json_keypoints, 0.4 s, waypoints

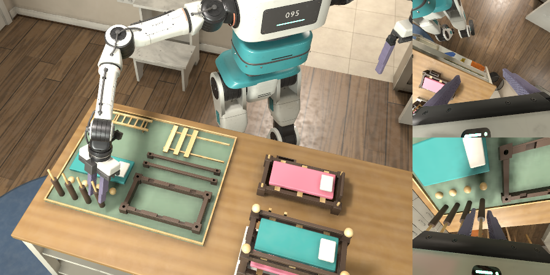R 396 -739 80, 20 -28 -94, 82 57 0, 34. L 380 280 334, 0 0 -100, 0 100 0, 128. Base. Camera 1118 -606 1235, -57 19 -80, 31 95 0
{"right": {"points": [372.5, -705.2, 192.5, 374.2, -754.4, 79.7, 418.5, -723.5, 79.8]}, "left": {"points": [380.2, 280.0, 453.5, 380.2, 354.0, 333.5, 380.3, 206.0, 333.5]}, "base": [0.0, 0.0, 0.000]}

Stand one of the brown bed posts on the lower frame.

{"right": {"points": [372.4, -704.3, 192.5, 384.7, -746.1, 79.9, 407.7, -730.0, 79.9]}, "base": [0.1, 0.0, 0.000]}
